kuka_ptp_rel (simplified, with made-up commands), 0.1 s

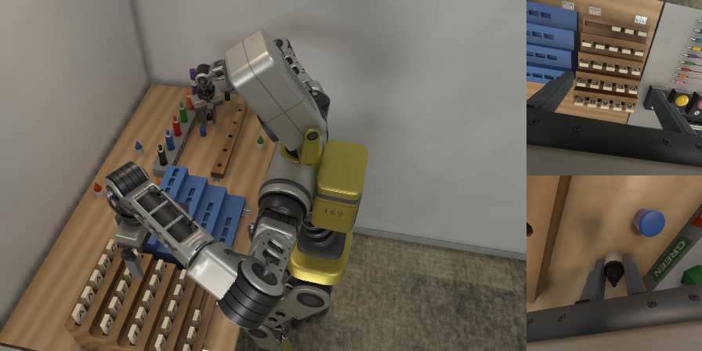R joints 92 62 -115 76 -83 68 -122, 471 -440 20, 0 0 -100, 72 69 0, 25. L joints 12 126 15 113 134 -98 28, 290 342 361, 0 0 -100, 0 100 0, 110. Torso joints 432. Base. Camera -73 776 1159, 17 -65 -74, -97 -26 0

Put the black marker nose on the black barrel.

R: PTP_REL {A1 1.02, A2 0.19, A3 0.29, A4 1.22, A5 -0.36, A6 1.08, A7 -0.16}
R: GRIP(1.0)
L: PTP_REL {A1 0.19, A2 -0.13, A3 -0.11, A4 0.06, A5 -0.06, A6 -0.08, A7 -0.01}
